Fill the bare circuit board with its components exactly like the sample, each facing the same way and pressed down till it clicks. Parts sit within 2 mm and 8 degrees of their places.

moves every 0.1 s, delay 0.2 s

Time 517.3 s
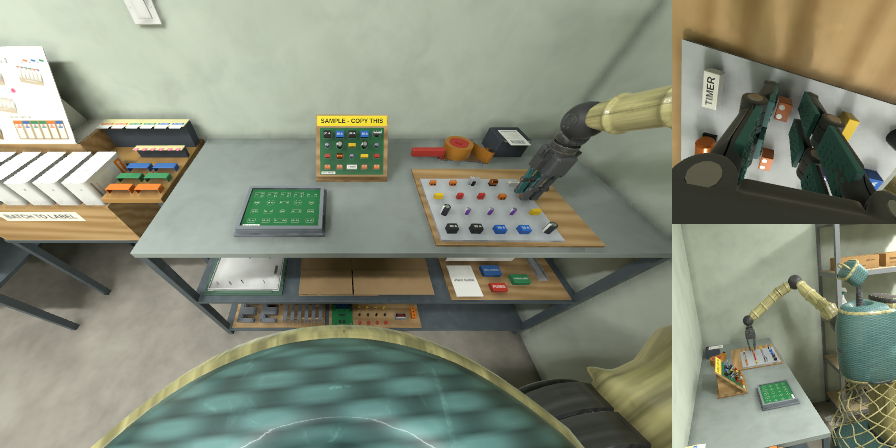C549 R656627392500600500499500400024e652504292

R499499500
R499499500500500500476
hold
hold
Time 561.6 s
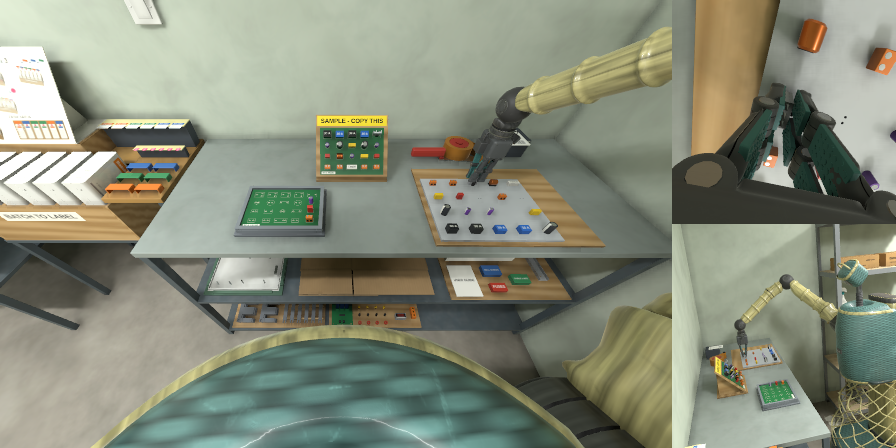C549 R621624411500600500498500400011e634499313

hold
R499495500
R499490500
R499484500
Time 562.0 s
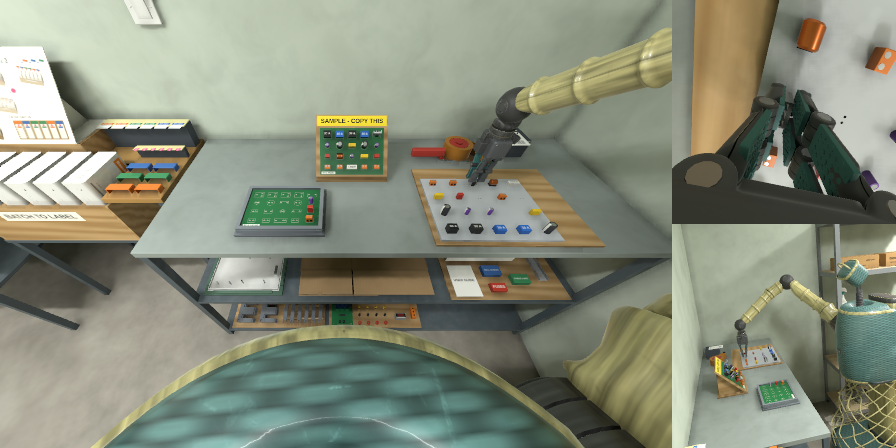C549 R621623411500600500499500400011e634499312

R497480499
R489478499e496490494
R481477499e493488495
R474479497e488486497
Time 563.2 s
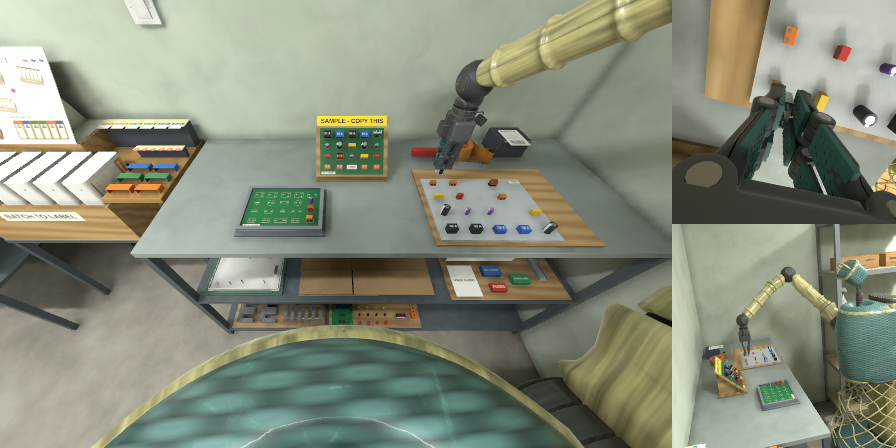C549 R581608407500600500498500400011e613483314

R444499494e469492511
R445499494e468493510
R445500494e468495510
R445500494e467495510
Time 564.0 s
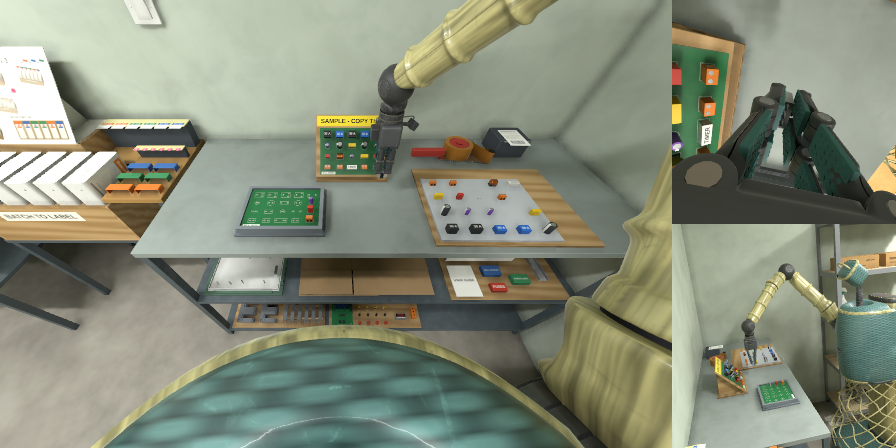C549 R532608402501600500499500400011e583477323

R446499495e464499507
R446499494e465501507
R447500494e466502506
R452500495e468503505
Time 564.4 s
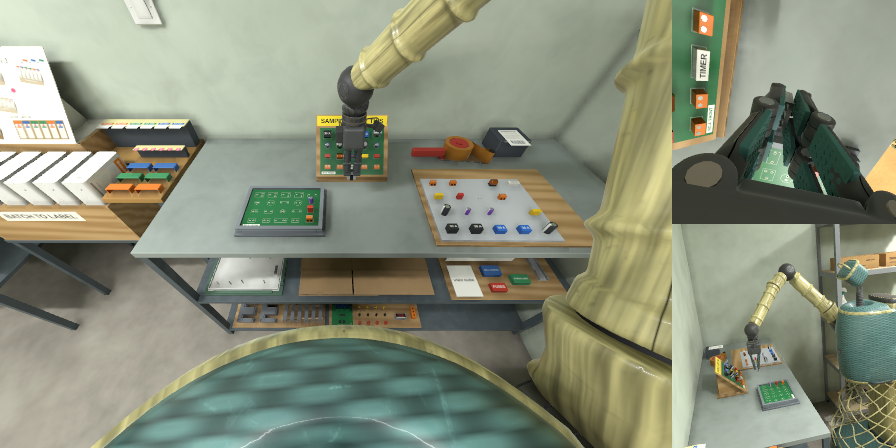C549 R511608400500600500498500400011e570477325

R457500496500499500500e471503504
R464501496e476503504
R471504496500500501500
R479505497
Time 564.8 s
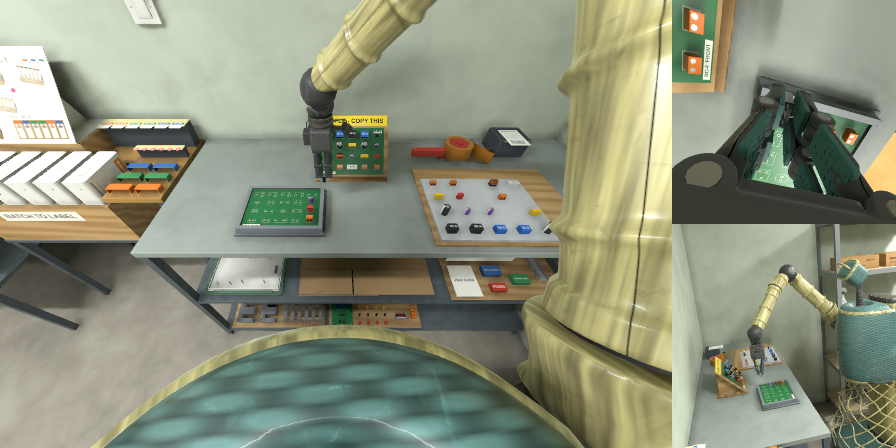C549 R489608398501600500499500400011e552478328

R487505499
R493504500
R497504500
R499503499
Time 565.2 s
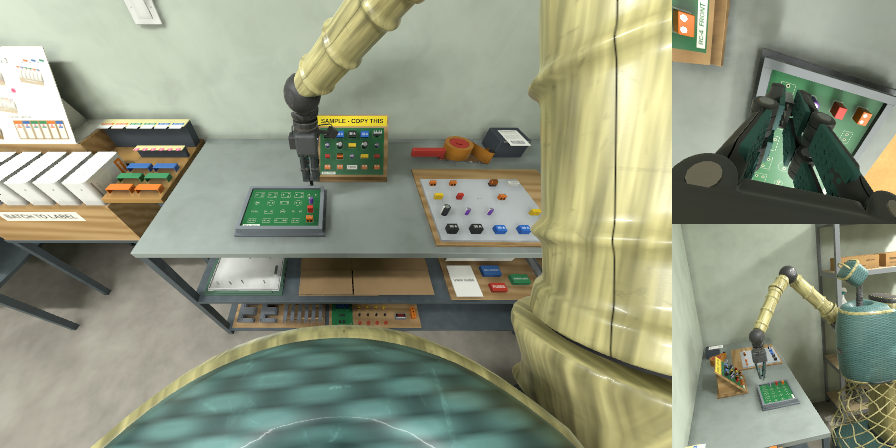C549 R482611397500600500499500400011e547480330

R500502499
hold
R501500500
hold
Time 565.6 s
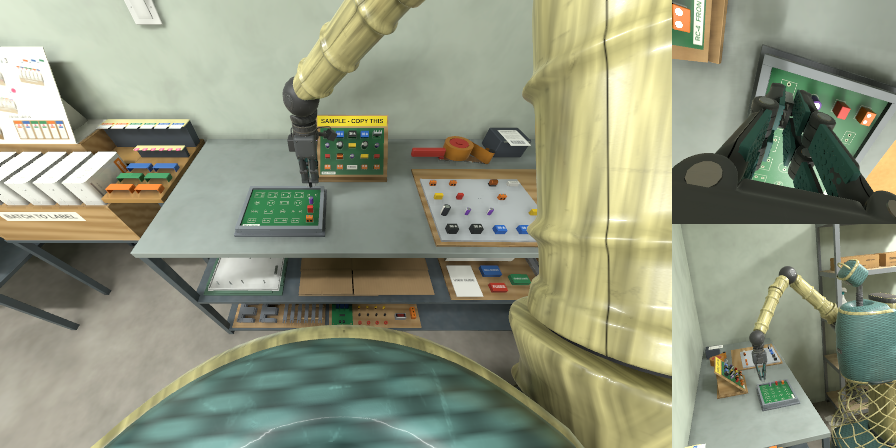C549 R482612397500600500499500400011e547480330

hold
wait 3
R500505500
R500511500
R500514500500499500500
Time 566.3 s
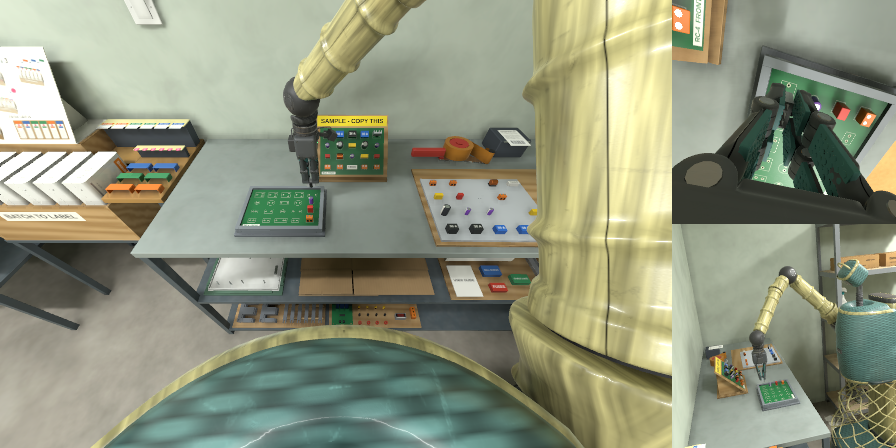C549 R482612397500600500499500400011e546481330

R500513500e499506506
R500510499e499505505
R500507499e498504503
R499506500e497503502
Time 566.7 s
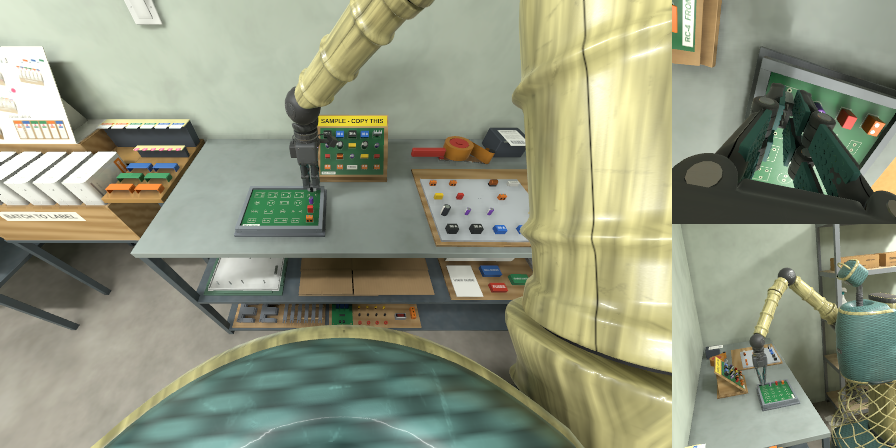C549 R482618397500600500500500400011e545483333

R499505500e498503502
R499503500e499502501
Re500500501
hold
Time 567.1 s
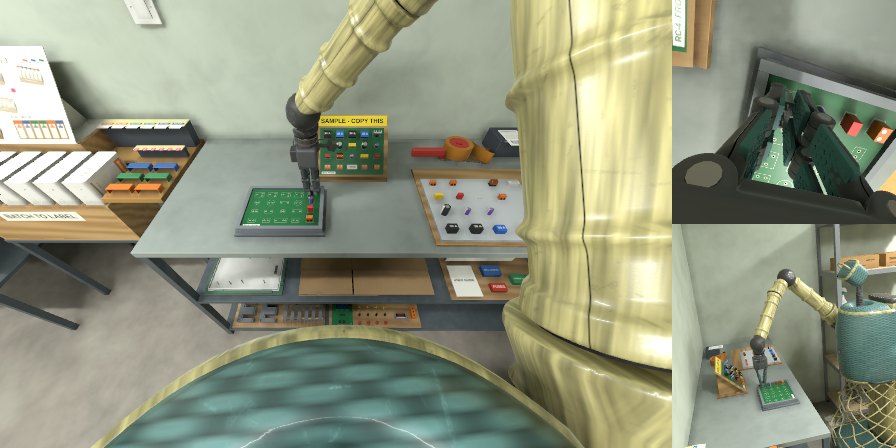C549 R482621397500600500500500400011e545484333

hold
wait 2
R500504500
R500507500
R500511500
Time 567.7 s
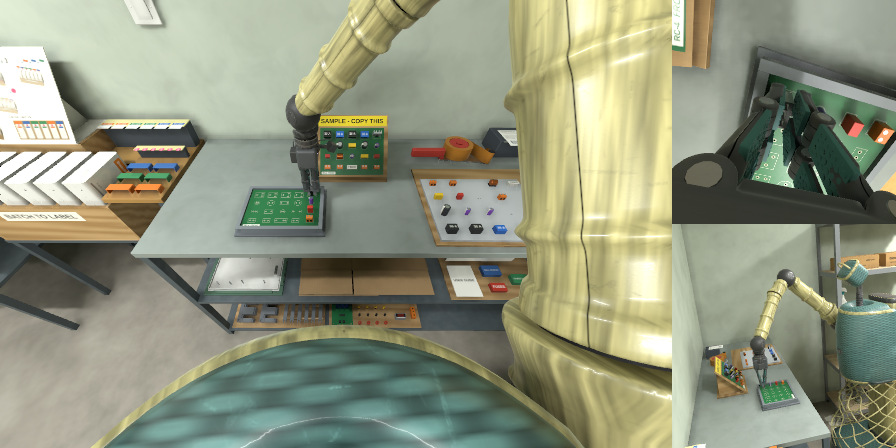C549 R482621397500600500500500400011e544484334

R500513500
hold
R500511500
R500507500
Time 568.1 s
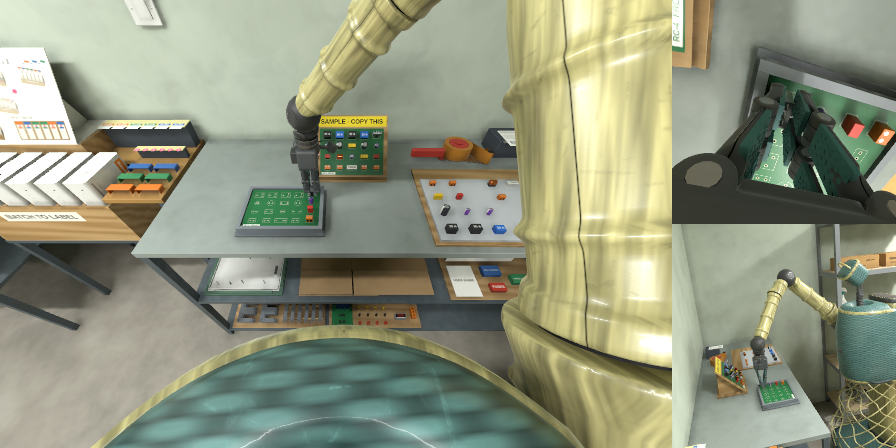C549 R482622398500600500500500400011e544485335

R500503500
R500500500
R499497500
hold
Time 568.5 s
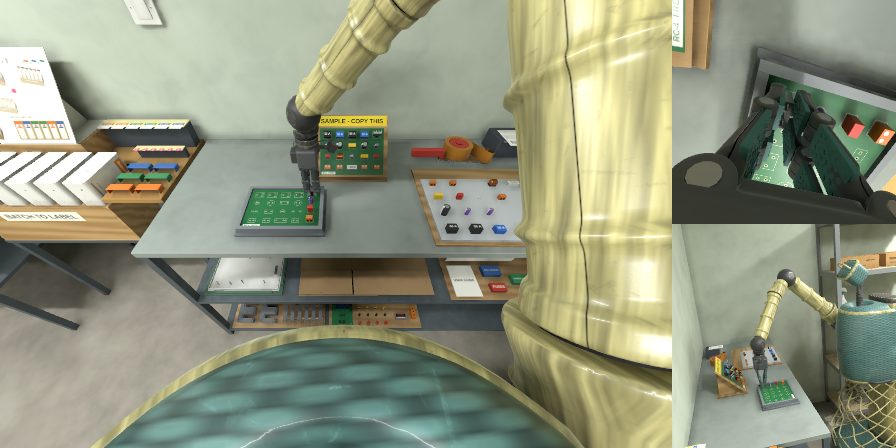C549 R482621397500600500500500400011e544484333

R501498500
hold
hold
hold
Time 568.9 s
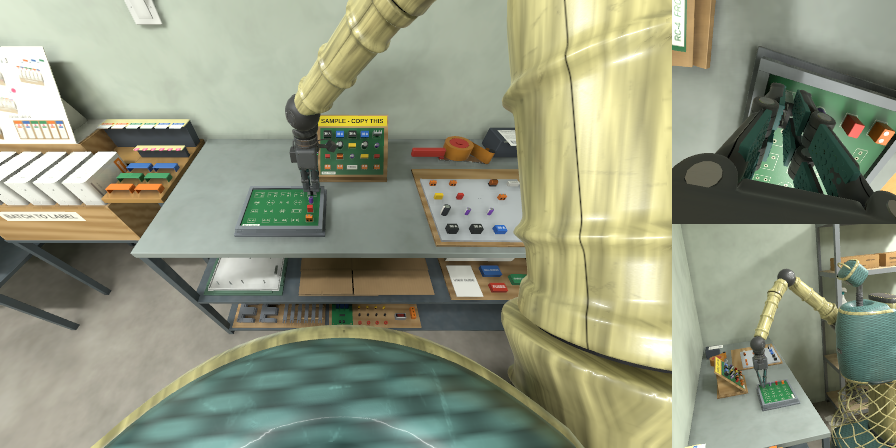C549 R482621397500600500500500400011e544484333

R500500499e503502501
R500501499500500500510e503502502
R500501500500500500506
hold
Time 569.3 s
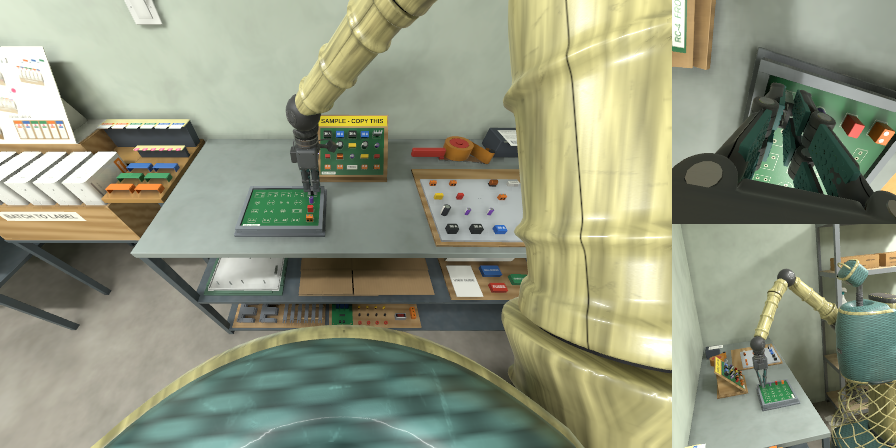C549 R482621397500600500500500400011e545484333

hold
hold
R499497499
R499494499
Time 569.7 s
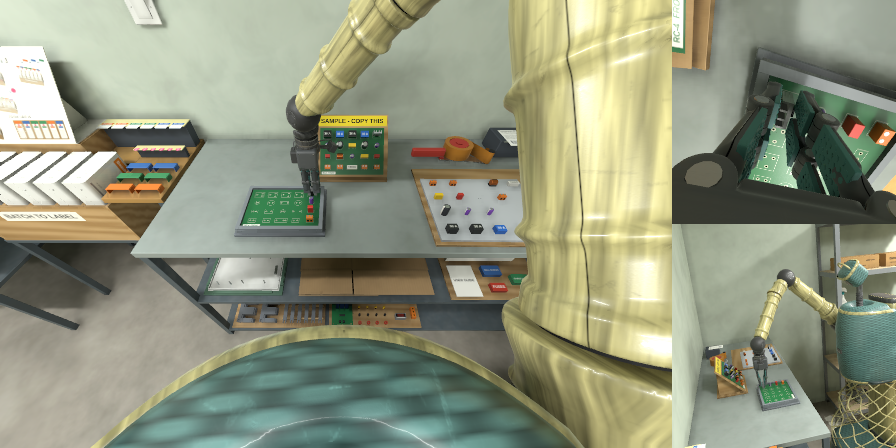C549 R482621397500600500500500400017e544484334

R499491500
R500488500
R504486500
R509486500500500500514
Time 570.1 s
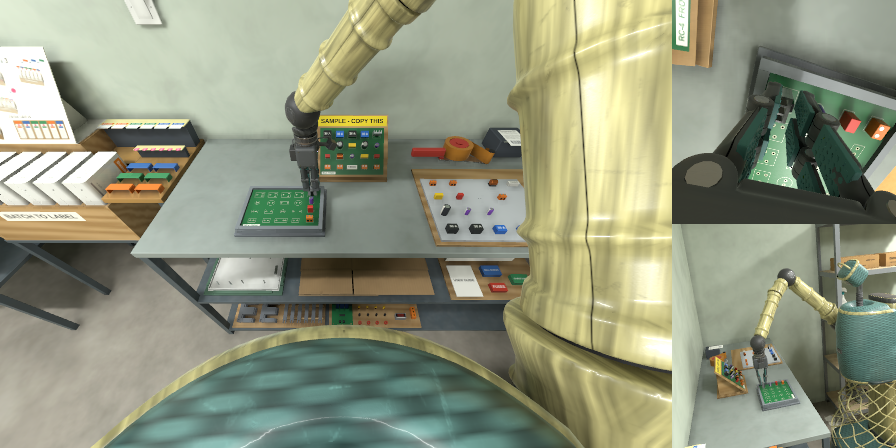C549 R482618397500600500500500400017e545483332

R517487500
R525489499e523493494
R535493499e529494494
R543496499e532494493
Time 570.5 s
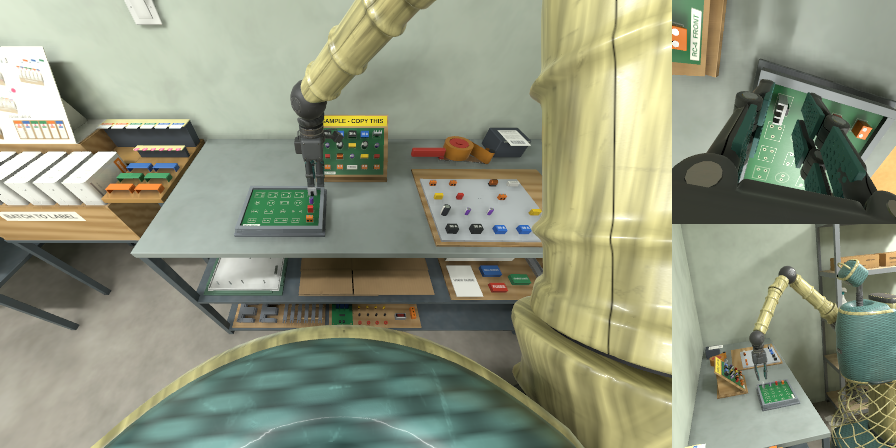C549 R489612397500600500500500400031e552479329

R549499499e535495493
R553499499e537495492
R555499499e538496490
R554499498e537497490
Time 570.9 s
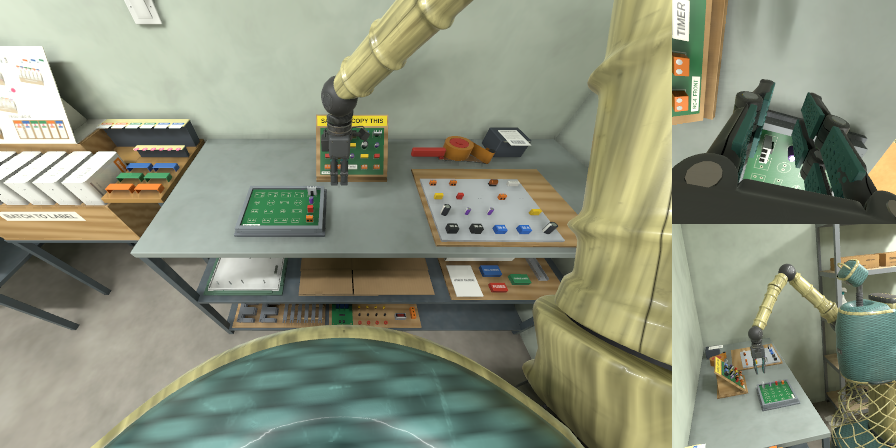C549 R507612396500600500500500400031e563477327

R554499498e537498489
R555499499500501499500e536499488
R555499499e536501487
R554498499e536501486
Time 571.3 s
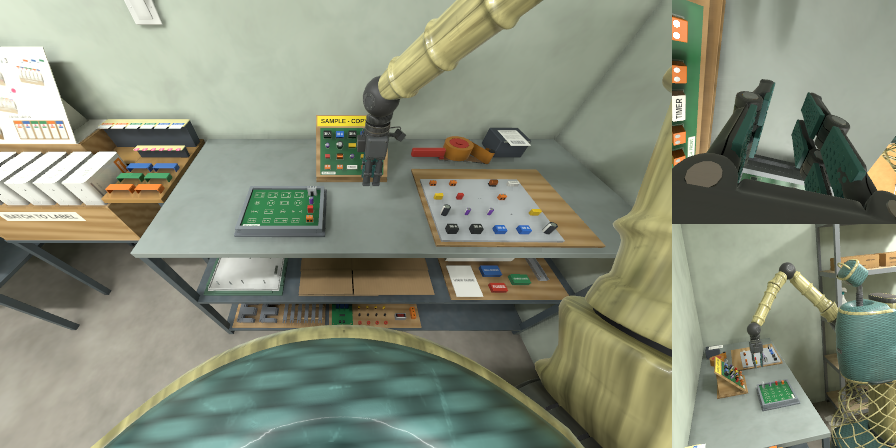C549 R534612396499600500499500400031e585476321

R554499498e535502486
R554499498e534503485
R554499499e533504484
R554498499e533505484
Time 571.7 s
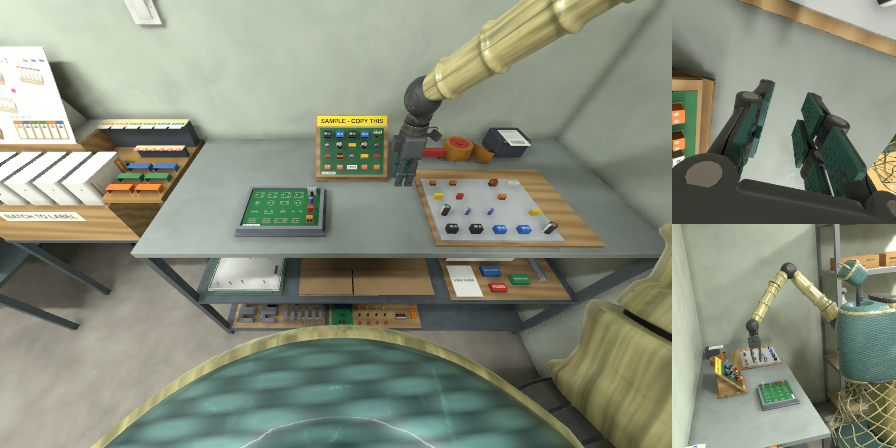C549 R556612395499600500499500400031e598477316

R553498499e532506484
R554499499e531507484
R554499499e530508483
R554498499e529509483
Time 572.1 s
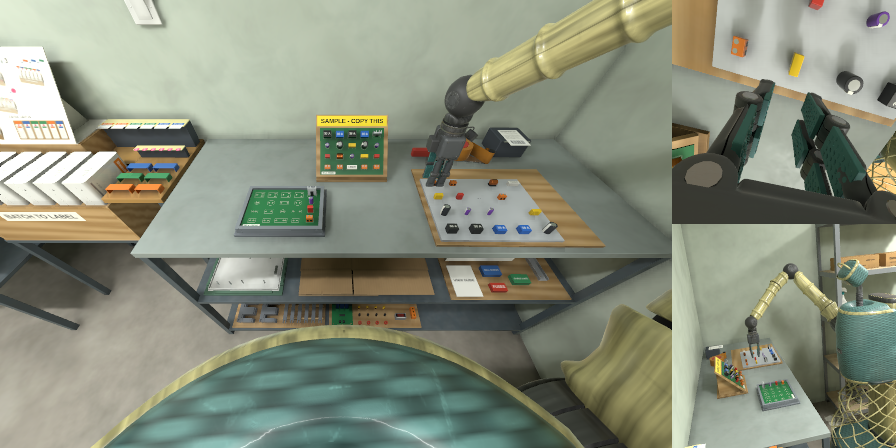C549 R583612394499600500499500400031e617480306

R554499498e528509483
R554498498e526510484
R553499499e525511485
R551498499e523511486
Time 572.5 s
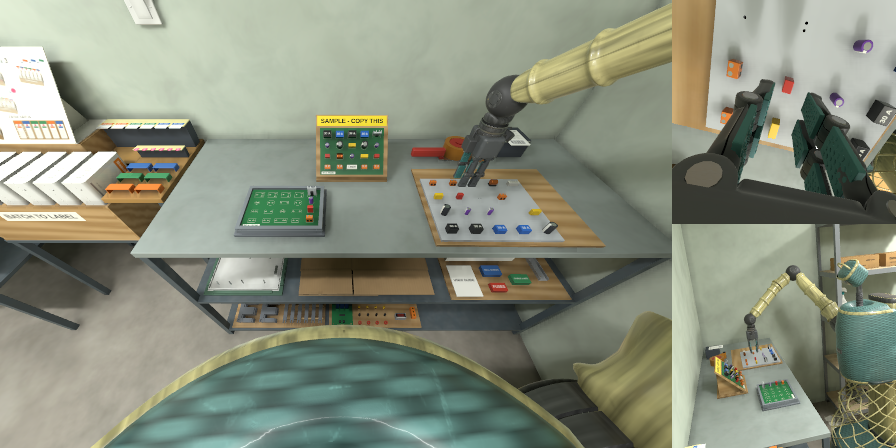C549 R607612393499600500499500400031e631485298

R547499499e520511487
R543500499e517511490
R535502499e514510493
R528505499e511509497
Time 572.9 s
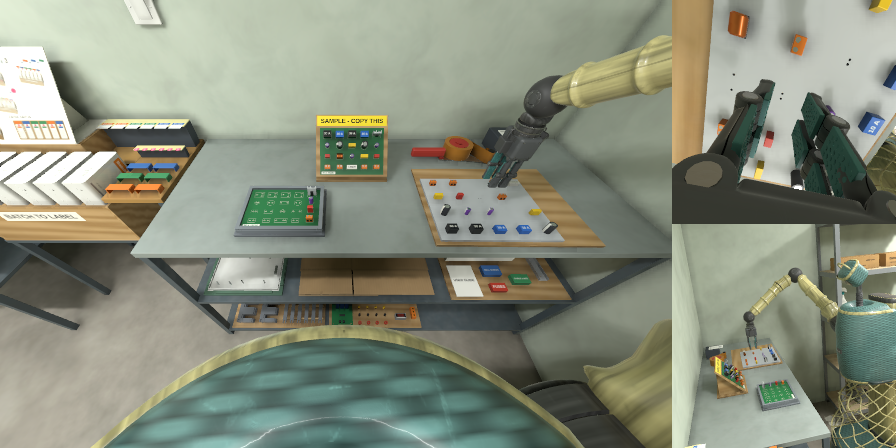C549 R626612393499600500499500400031e639489293

R520508500e507508500
R513510500
R507510500
R503508500
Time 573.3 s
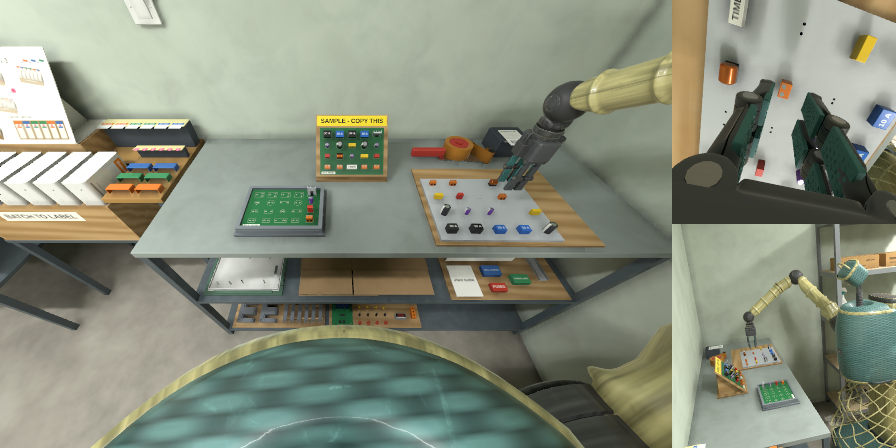C549 R638616392500600500499500400031e645494291

R501506500
R499504500
hold
hold
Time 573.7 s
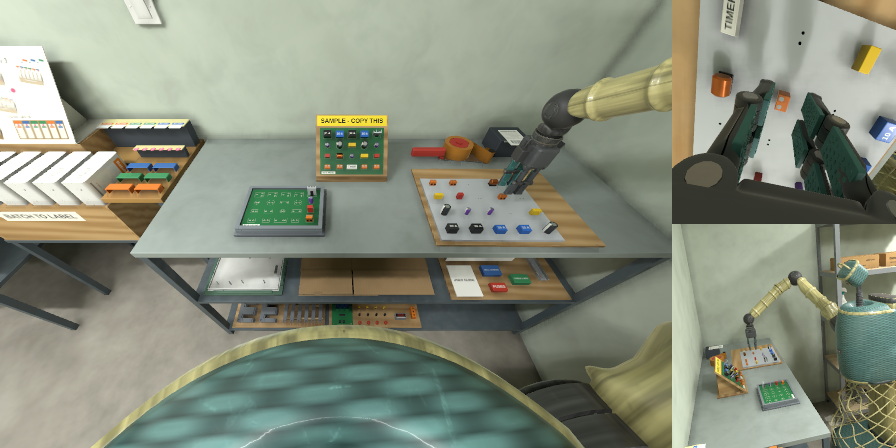C549 R639619393500600500499500400031e645495293

hold
R499499500
R499500500500500500493
R499505500
R498511500e502506505
R498514500e503507506
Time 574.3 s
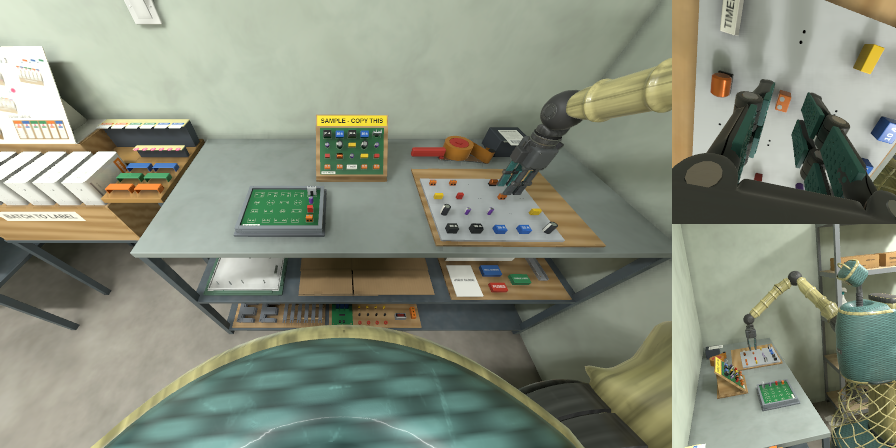C549 R638620393500600500499500400025e645495293

R499514500
R500510499
R500506499
hold
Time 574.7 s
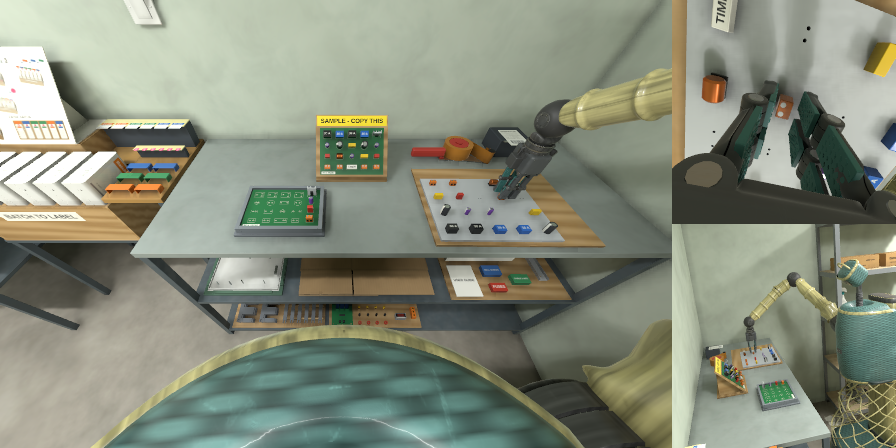C549 R638626393500600500499500400024e646498296

R499499500
R499499500500500500477
R499499500
hold
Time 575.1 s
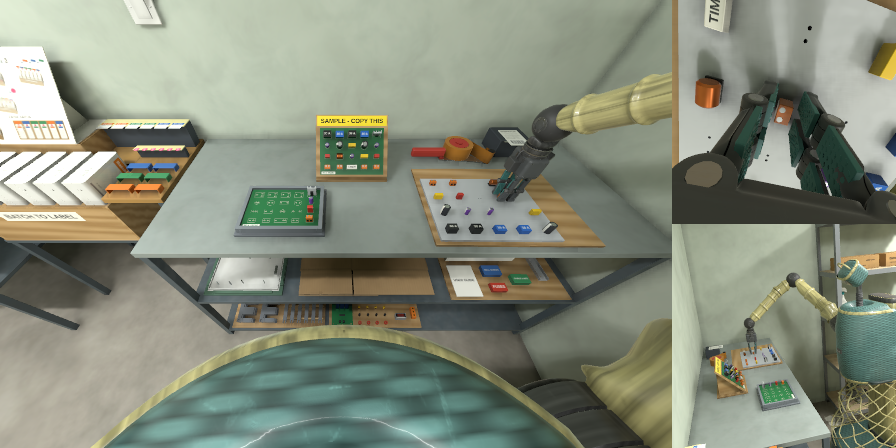C549 R638627393500600500499500400024e646498296

hold
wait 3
R500495499
R500490499
R499484499
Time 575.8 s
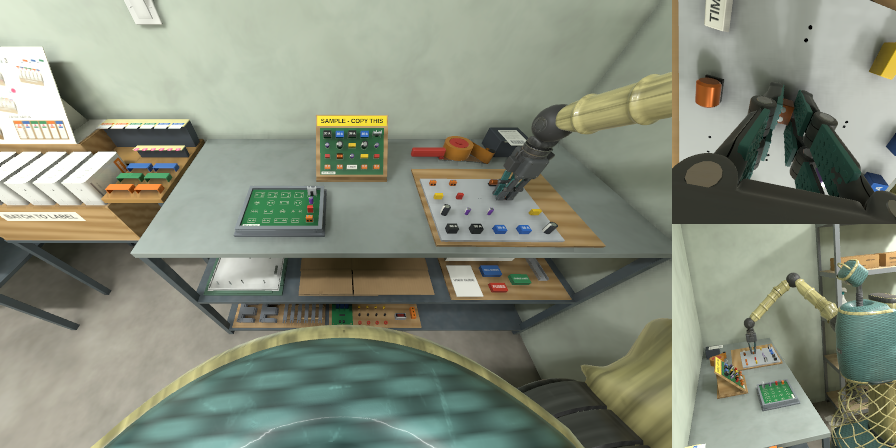C549 R638627393500600500499500400013e646498296

R496479500e498493493
R489476499e496491492
R483476498e492487493
R475479495e489485495
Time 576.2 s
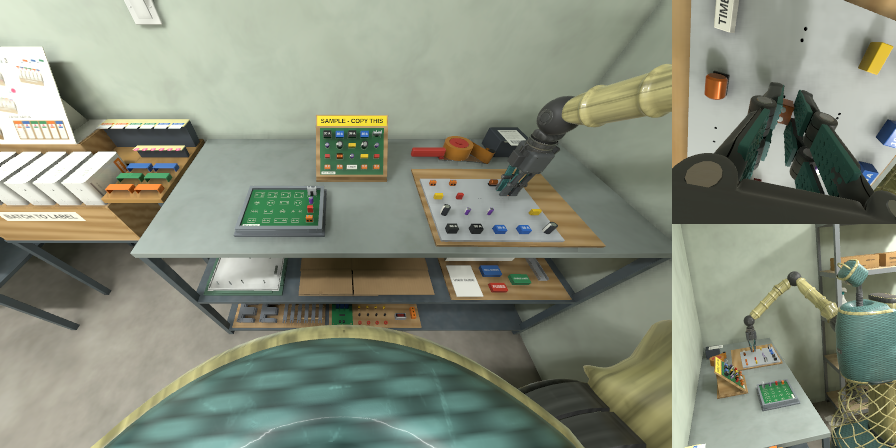C549 R637620393500600501499500400013e644494292

R467482495e487484498
R459489494e483484502
R452494493e480485506
R448498492e478485508
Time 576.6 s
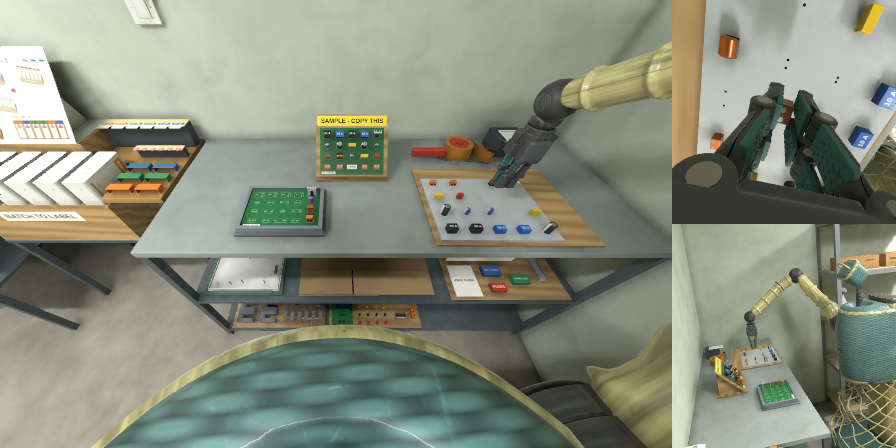C549 R625612391500600500499500400013e638487292

R448499492e477486510
R448500492e476487510
R447500492e475488511
R446500492e474489512
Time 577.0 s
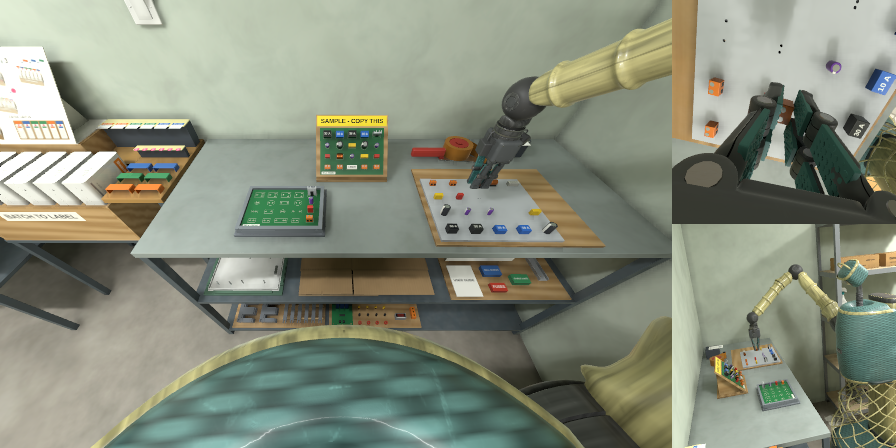C549 R606611388501600500499500400013e630482295

R446499493e473489512
R447499493e471490512
R448500492e471490512
R448500492e470491512
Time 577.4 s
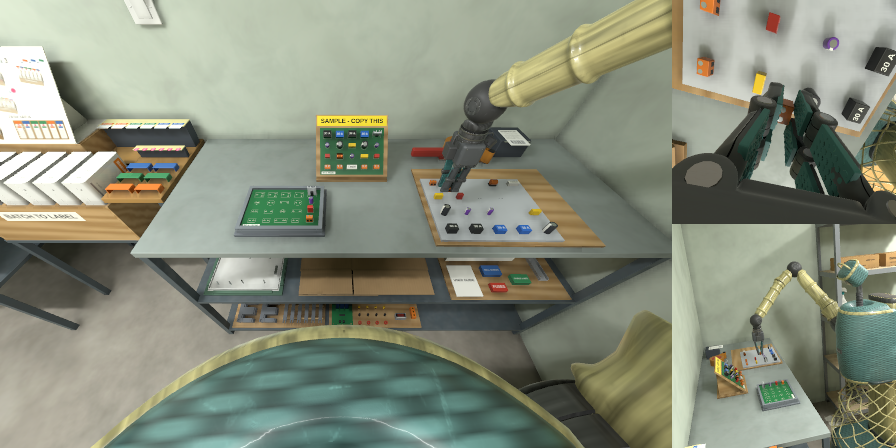C549 R579611384501600500499500400013e614475301

R447499492e469492511
R447499492e468493511
R447500492e467494511
R447500493e466495511
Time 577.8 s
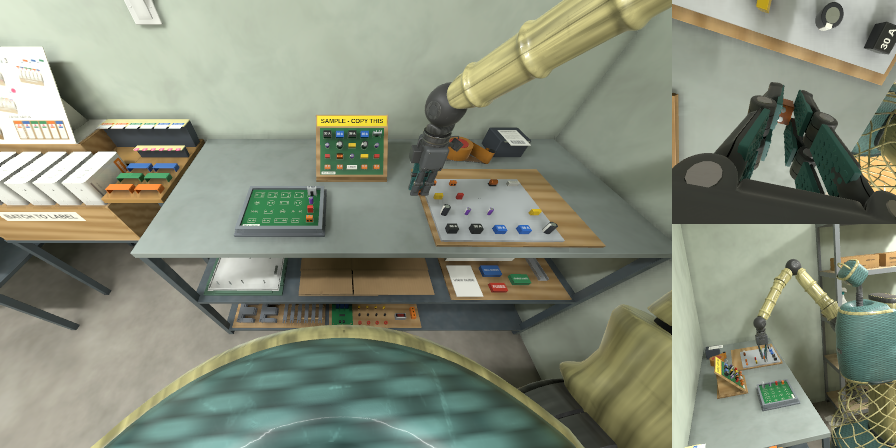C549 R556611380501600500499500400013e598470307

R447499493e466495510
R447499493e466496509
R448499492e465497509
R447499492e465498508
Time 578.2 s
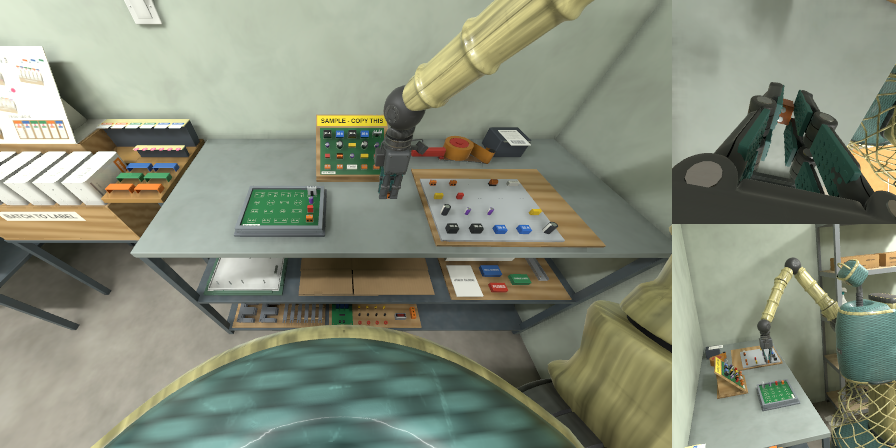C549 R533611377501600500499500400013e582468311

R447499493e464499507
R447500493e464501506
R448500492e465501506
R449499492e465502505
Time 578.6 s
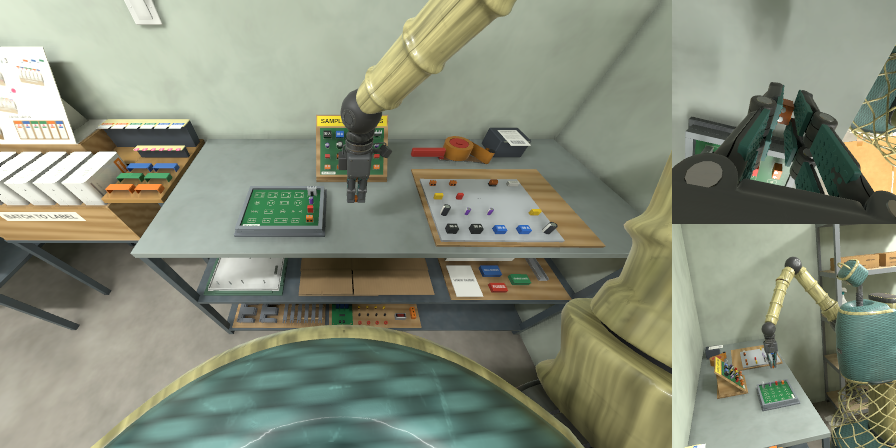C549 R510611374501600500499500400013e565467314

R450499493e466502504
R454500493e468504503
R458501494e471504503
R465502495e476505503
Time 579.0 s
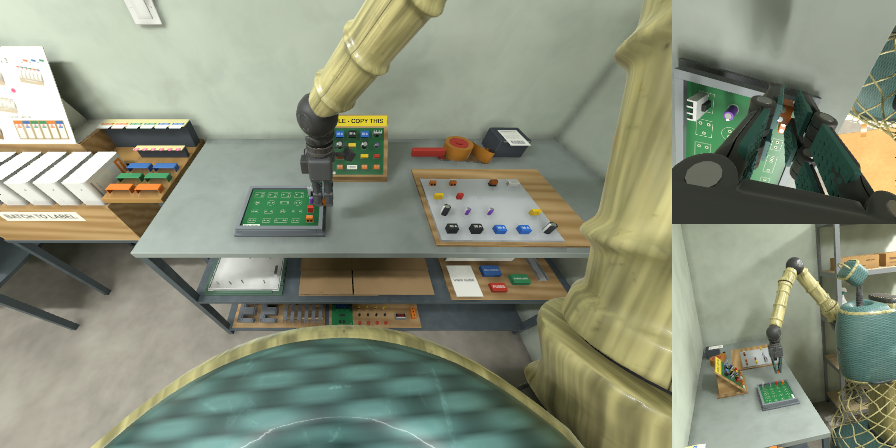C549 R488611370501600500499500400013e549468316

R472502496
R481504497
R487505498
R492505499
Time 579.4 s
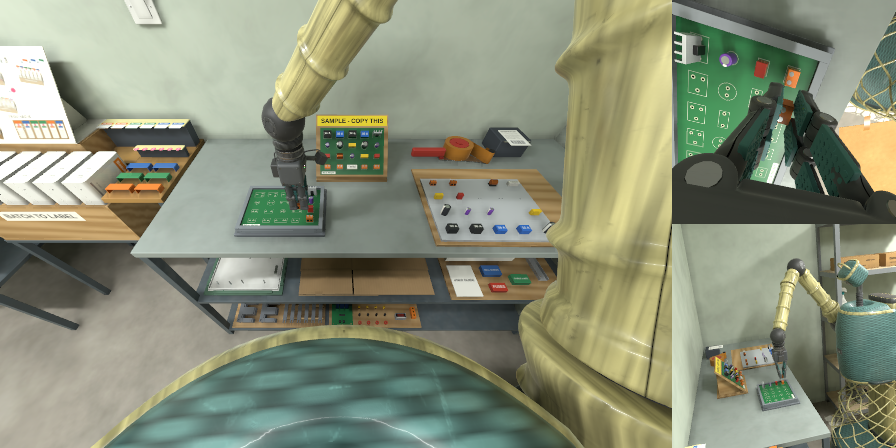C549 R473612368501600500499500400013e539470317

R497504499
R499503500
R500502500
R500501500
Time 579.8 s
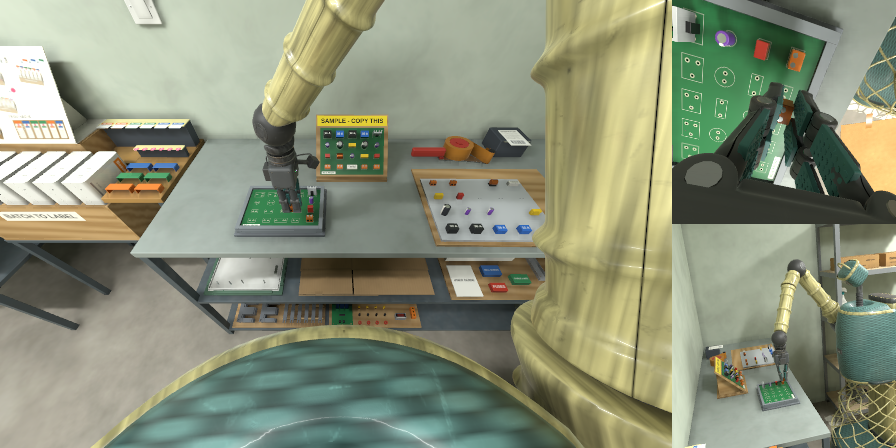C549 R471614368500600500499500400013e536471318

R501500500
hold
hold
hold
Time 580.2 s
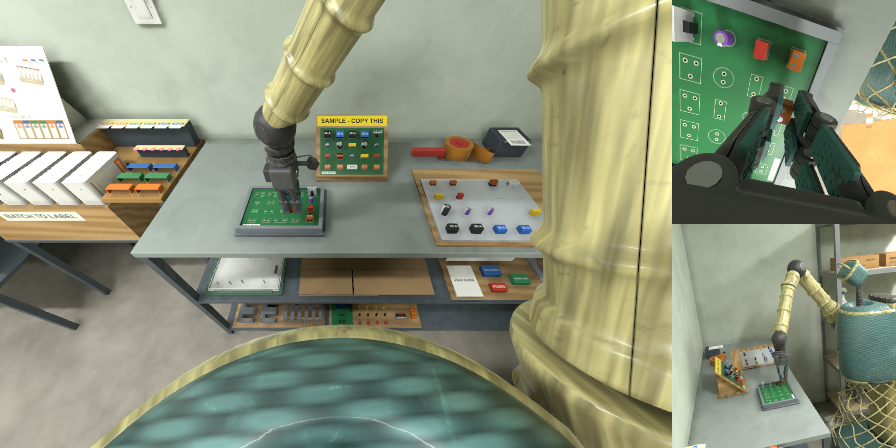C549 R471615368500600500499500400013e536471318

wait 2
R500505499
R500511499
R500514499e496507508
R500513500
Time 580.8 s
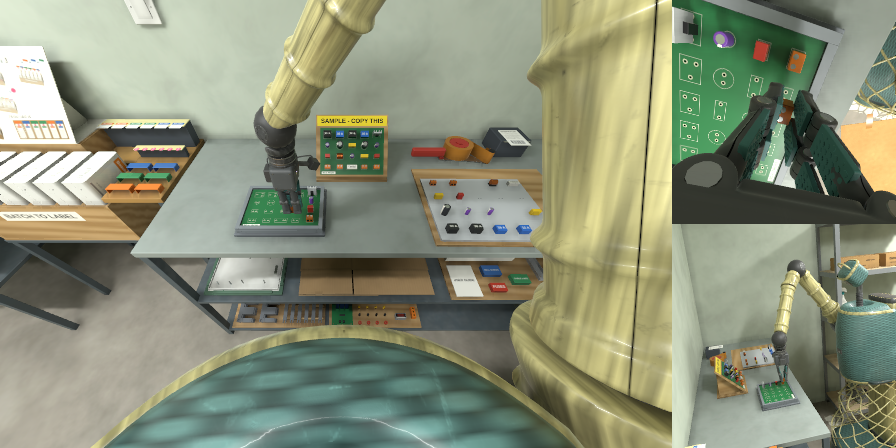C549 R471616368500600500499500400013e536472318

R500511500
R500508500
R500506500
R499505499
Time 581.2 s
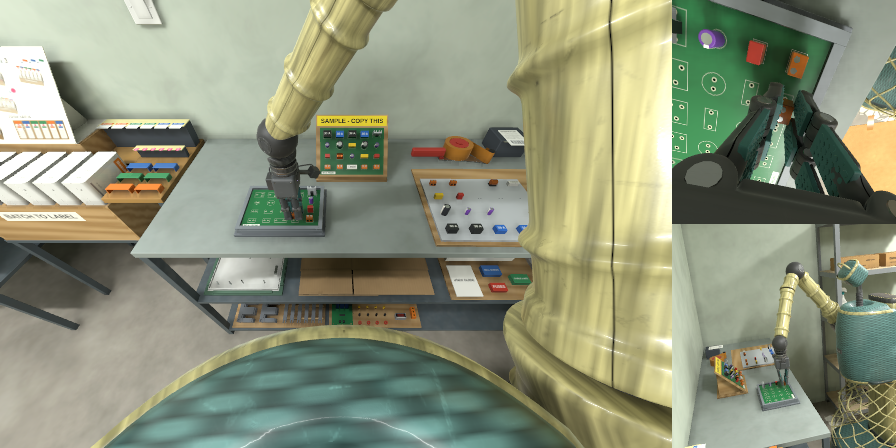C549 R471622368500600500499500400013e533474321

R499503499
hold
hold
R500504500
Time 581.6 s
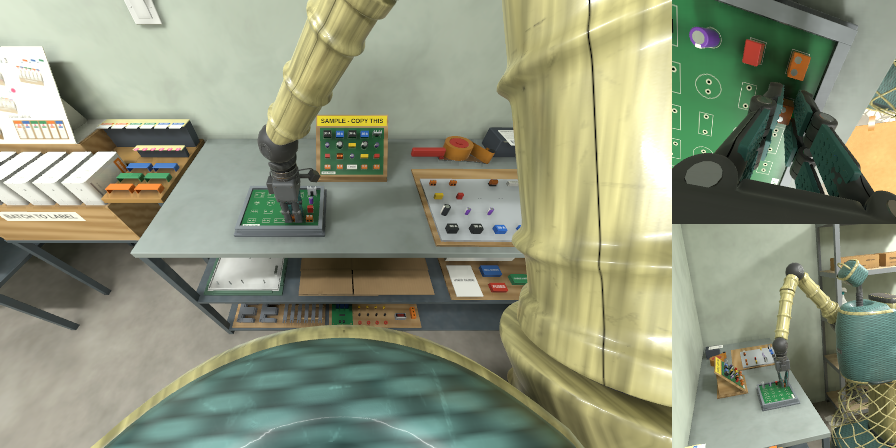C549 R471624368500600500499500400013e532475322

R500507500500499500500
R500511500
R500513500
hold
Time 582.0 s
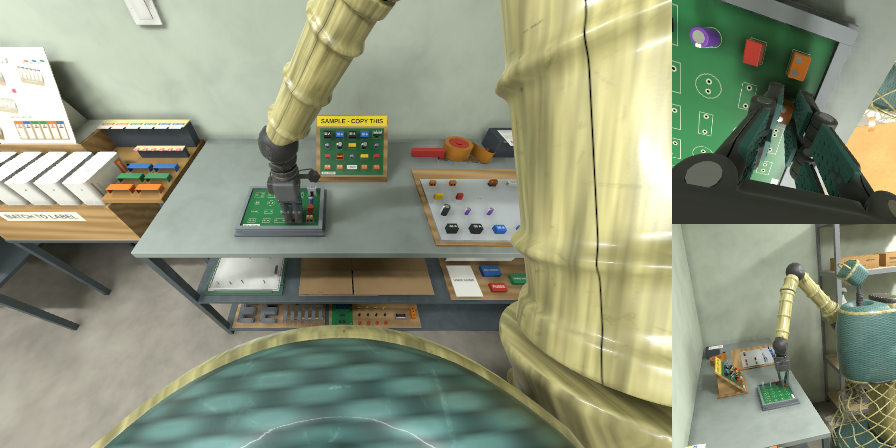C549 R471625368500600500499500400013e532476322

R500511500
R500507500
R500502500
R500499500500500500500
